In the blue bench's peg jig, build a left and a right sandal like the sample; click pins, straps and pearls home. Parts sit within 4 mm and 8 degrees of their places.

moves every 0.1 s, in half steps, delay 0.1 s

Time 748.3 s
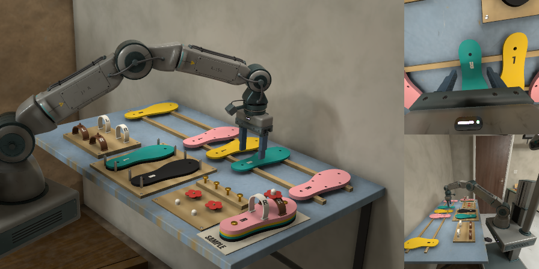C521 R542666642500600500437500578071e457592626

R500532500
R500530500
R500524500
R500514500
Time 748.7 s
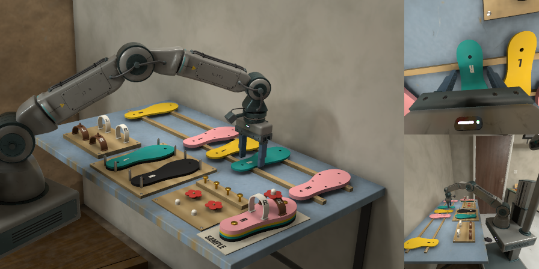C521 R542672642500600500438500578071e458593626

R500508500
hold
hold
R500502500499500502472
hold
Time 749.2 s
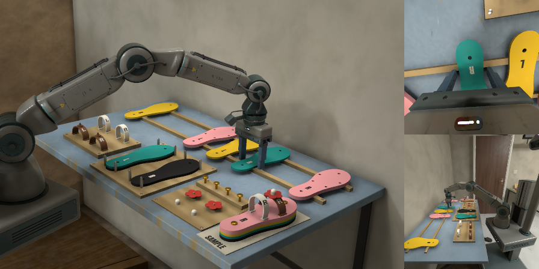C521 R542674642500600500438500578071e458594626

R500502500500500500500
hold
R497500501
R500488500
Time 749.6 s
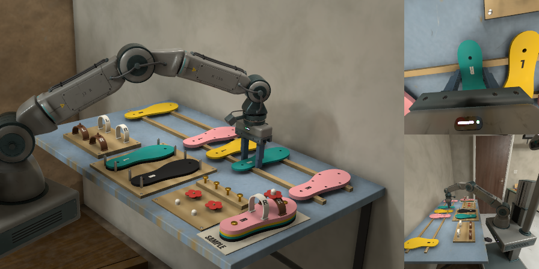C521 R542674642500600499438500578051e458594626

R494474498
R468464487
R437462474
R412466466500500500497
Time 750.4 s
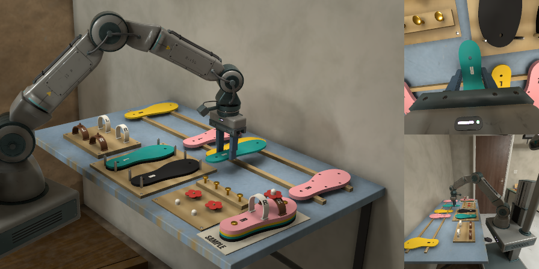C521 R523665634500600499438501578046e440570622

R396492458
R395492460
R397494461
R400496460
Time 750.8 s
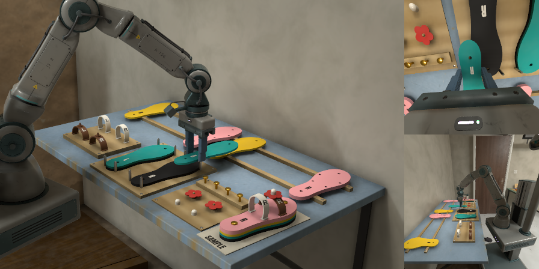C521 R501663626500600500438500578046e423557616

R403498461
R420500469
R439504475
R459508484
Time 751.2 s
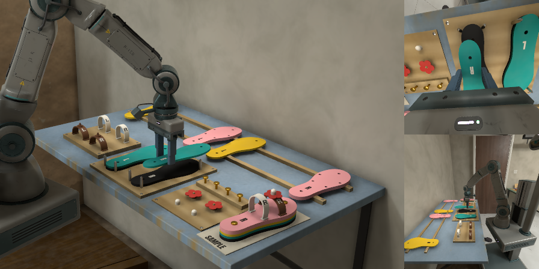C521 R478662617500600500438500578045e407550611

R474508489
R489506496
hold
R500502500
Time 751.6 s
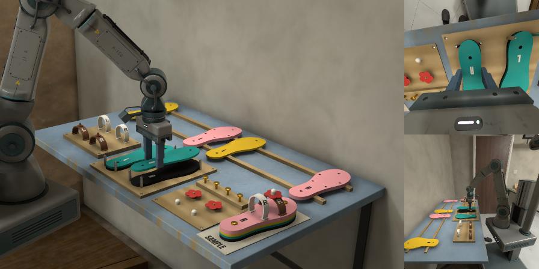C521 R471663614500600500438500579045e403549609

hold
hold
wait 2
R500504500
R502512501498500499500
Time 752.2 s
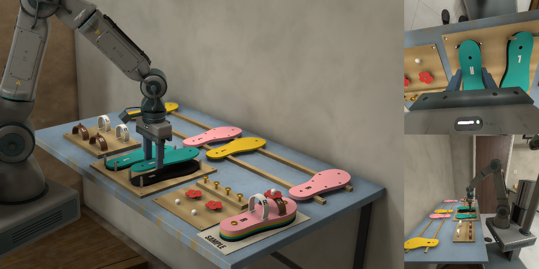C521 R471664614500600500438500579045e404549609

R502522501
R500530500
R498532499
R500528500
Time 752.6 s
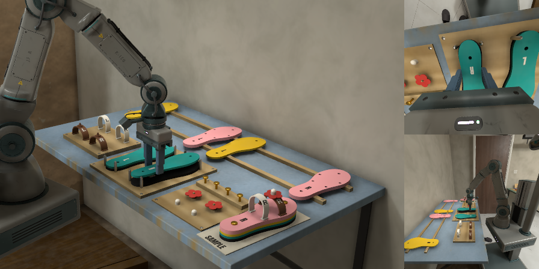C521 R471669614500600499438501579045e407550610

R500516500
R500508500500500500519
hold
hold
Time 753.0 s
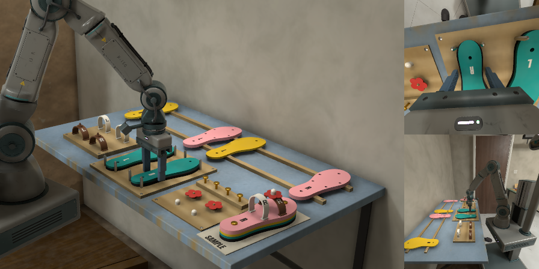C521 R471672614500600499438501579064e409551611

hold
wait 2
R500488500
R505476504500498500506
R524468523
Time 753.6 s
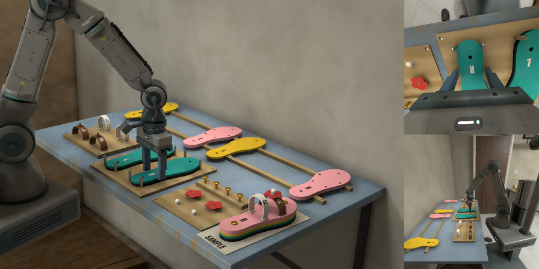C521 R472671614500600499438501579064e409551611

R546468545
R563476562500498500500
R572484569500496500500
R574490574500496500500
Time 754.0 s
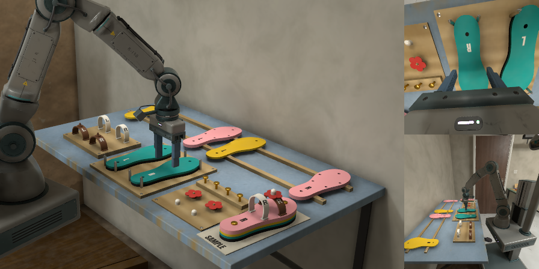C521 R482665624500600499437501577070e411552614

R576492574502496501500
R576494574502494501500
R577496573
R576498574501496498500
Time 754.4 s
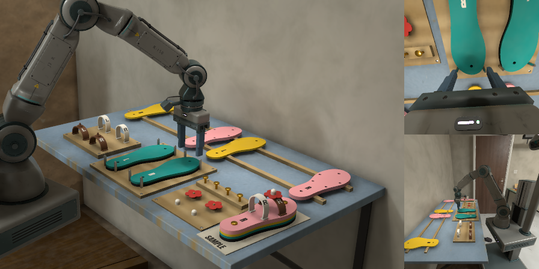C521 R498663640499600499434500575070e424559621

R574500574501496498500
R574502569501496498500
R569504566503496499500
R555504555
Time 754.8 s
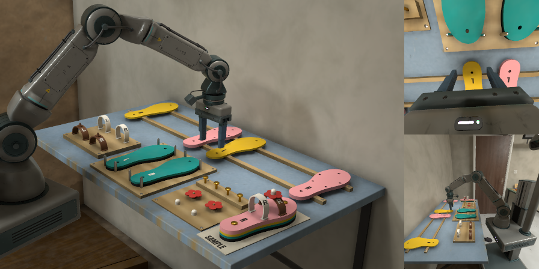C521 R514663655500600499432501573070e436569629

R541506539500498500500
R527508526
R518510517
R508506507
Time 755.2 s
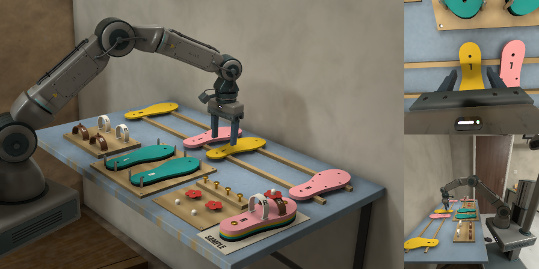C521 R522664663499600499431500572070e444579634

hold
R500502500
R500500500
R500500500
hold
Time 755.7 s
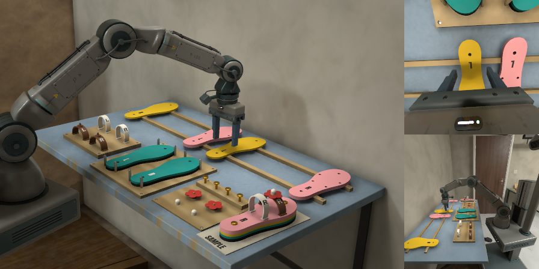C521 R523665664500600499431500572070e445580635

hold
R500506500
R500512500
R500524500
R500532500
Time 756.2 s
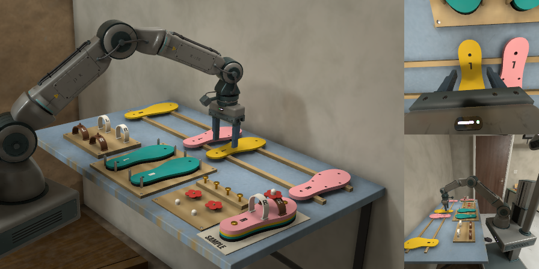C521 R523667664500600499431500572070e445580635

R500532500
R499526497
R500516500
R500506500
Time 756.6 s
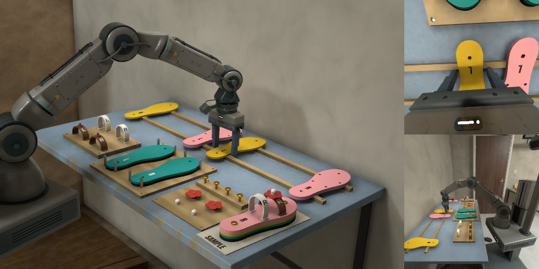C521 R523673663499600499431500572070e446582635

hold
R500500500500500500472
hold
hold
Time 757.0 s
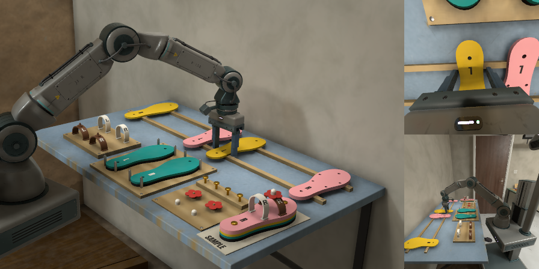C521 R523674663500600499431500572069e447582636

hold
R500494500
R500480500
R483464494
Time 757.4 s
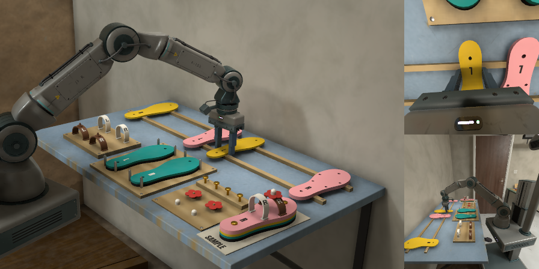C521 R523673663499600499431500572047e446582636

R455452485
R426454475
R405468468
R396484465
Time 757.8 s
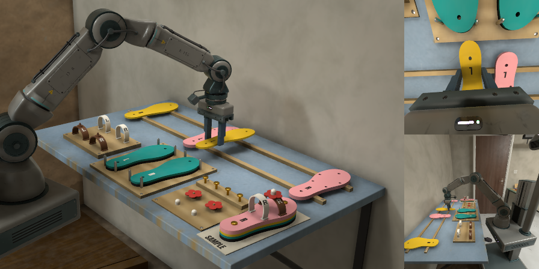C521 R515665661500600499431500572045e438573633

R393490461
R393492461500500500500
R392494463
R392496463
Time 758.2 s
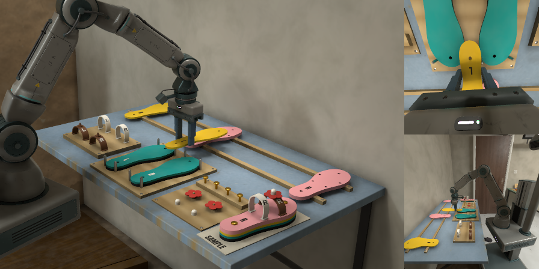C521 R492662653500600500431500572045e421559626

R395496462
R395496462
R394496464
R405500468
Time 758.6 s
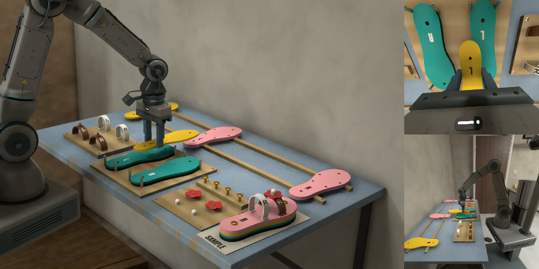C521 R466661644500600500431500572045e404550618

R424504474
R447508482
R466510488
R481510494
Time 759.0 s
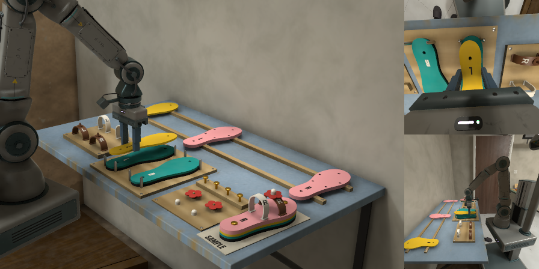C521 R451662639500600500431500572045e392547611

R492508497
hold
hold
hold
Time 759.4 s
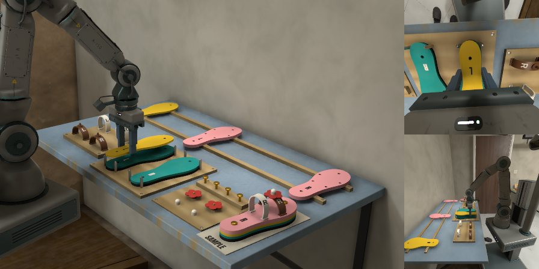C521 R450664639500600500431500572045e391547610

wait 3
R500504500
R500510500500498500500
R500518500
R500526500
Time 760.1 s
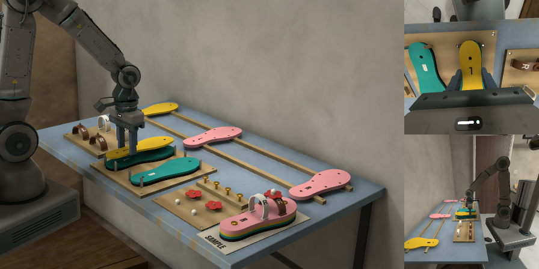C521 R450665639500600499430500572045e391547611

R500526500
R500522500
R500512500
R500506500500500500520
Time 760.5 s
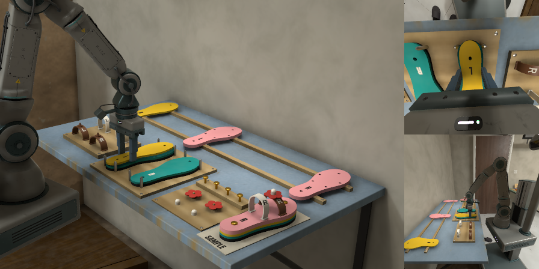C521 R450670639500600499430500572045e395547613

hold
hold
hold
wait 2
R500486500
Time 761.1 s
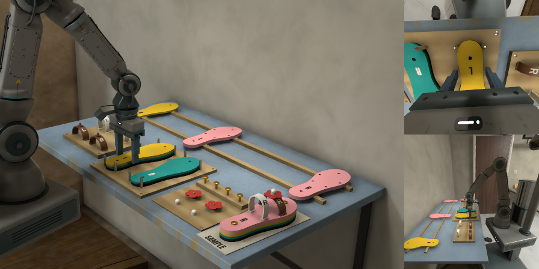C521 R450671639500600499430500572065e396548613

R501470504500500500506
R499452527
R498444554
R498452582500502500500
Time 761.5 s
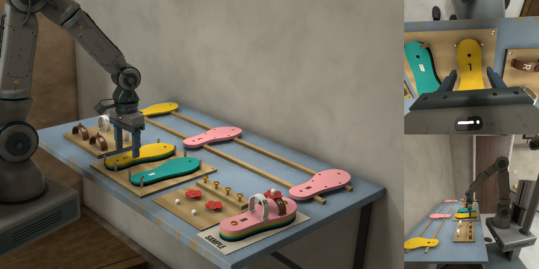C521 R450665641500600500430500572071e392547612

R500466599500504500500
R501480610
R500488612500502500500
R498494611502504501500
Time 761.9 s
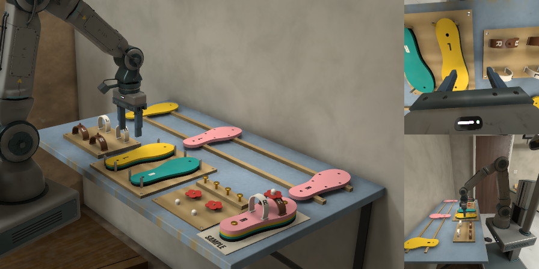C521 R450657658500600499432501573071e394548616

R498498611
R500498612502502501500
R499500614500504500500
R500500612
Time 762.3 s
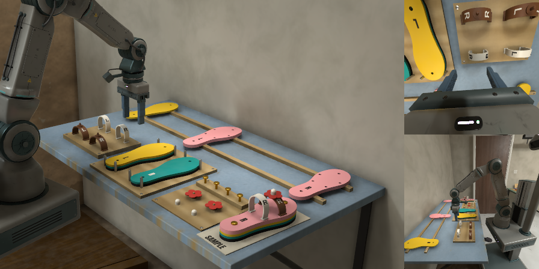C521 R450656685499600499433500574071e401552628

R500500612501502498500
R498500611503502499500
R498502611502504501500
R500506612502504501500
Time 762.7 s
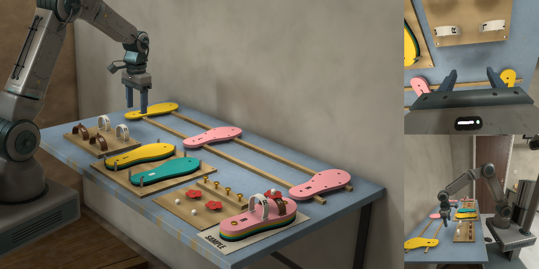C521 R450656709500600499435501576071e407559643

R500508612
R499512609501502498500
R499518601501504498500
R499526584
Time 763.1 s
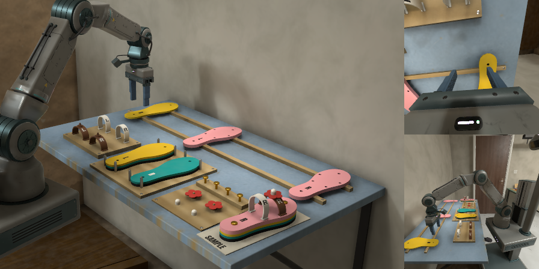C521 R450657733500600499437501577071e411571659

R500528561
R500526536
R501522517
R501514504
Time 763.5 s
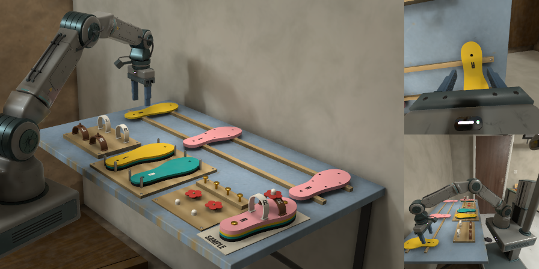C521 R450663747501600499438501578071e413582670

hold
R500500500
hold
hold
hold
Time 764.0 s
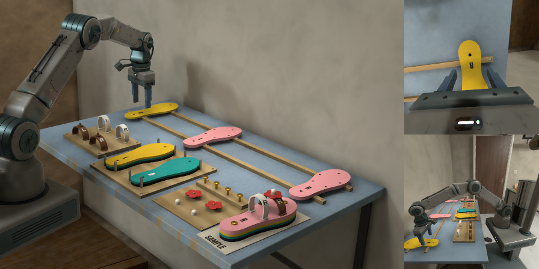C521 R450665747501600500438501578071e413583671

hold
R500506500
R500514500
R501526498
R503534499
R502532501
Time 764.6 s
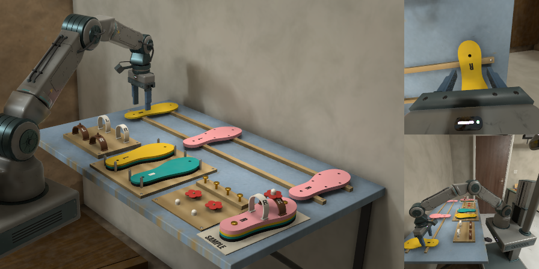C521 R450668747501600500438501578071e414584671

R500524500
R500514500
R500506500
R500502500
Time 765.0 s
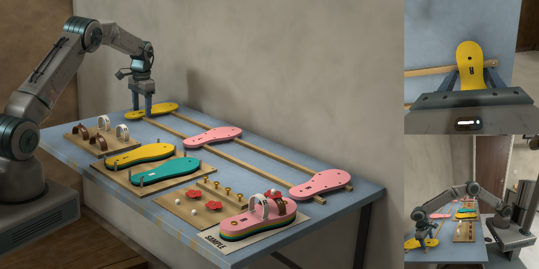C521 R450673747501600500438501578071e414585672

R500500500499500502471
hold
hold
hold
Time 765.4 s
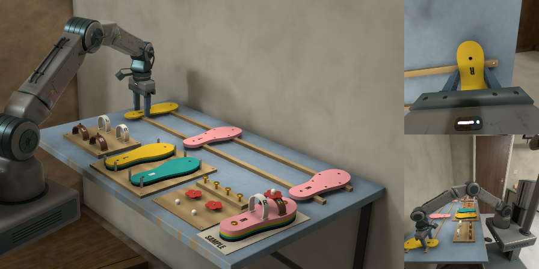C521 R450674747500600499438500578055e415586672

R500498500
R500486500
R499470496
R504448476
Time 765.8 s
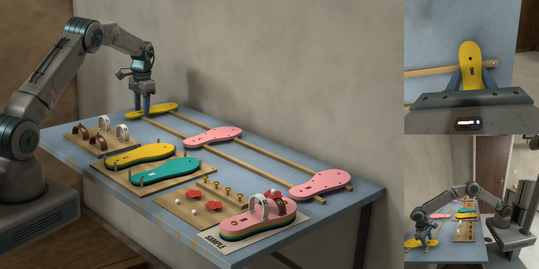C521 R450673747500600499438500578047e415586672

R508434452
R514440422500500500496
R516456404
R520472393
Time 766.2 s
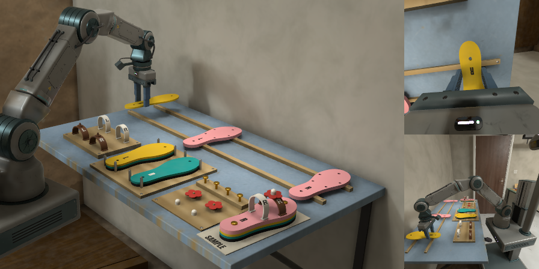C521 R452661738500600500438500578045e413575664

R519482388500500500500
R519492388
R519496388
R519498388
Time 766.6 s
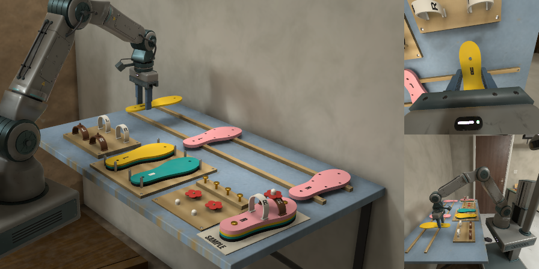C521 R455657718500600500438500578045e411562647

R520498386
R520500386
R521500389
R519500388
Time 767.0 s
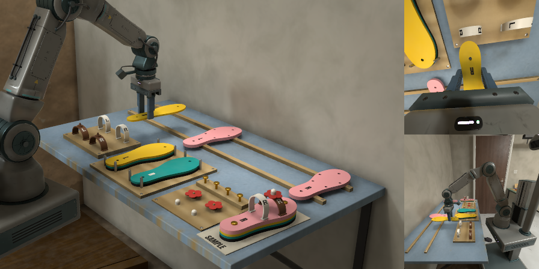C521 R459657690500600500438500578045e407555633

R520500386
R520500386
R519498388
R519498388
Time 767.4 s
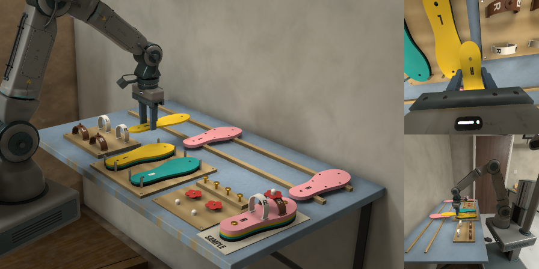C521 R463657666500600500438500578045e403551622

R519500388
R521504389
R519506388
R518508390
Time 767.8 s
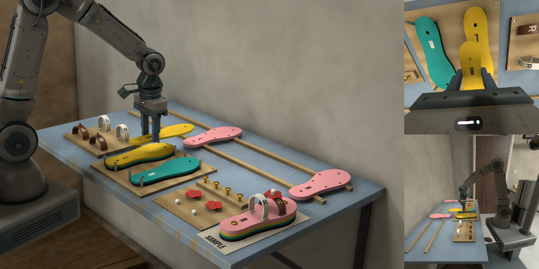C521 R467657642500600500438499578045e400549614

R519512394
R515518412
R512522432
R508522458
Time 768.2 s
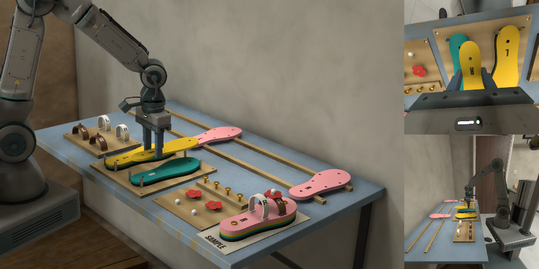C521 R471660620499600500438499578045e401548610

R503520478
R501514492
R501506498
hold
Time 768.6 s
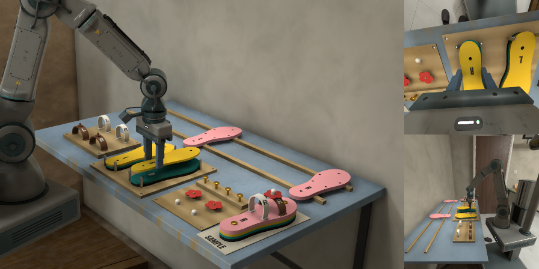C521 R471664614499600500438500578045e404549610

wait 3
R500500500
hold
hold
R500504500
R498510499498500499500
R498518499
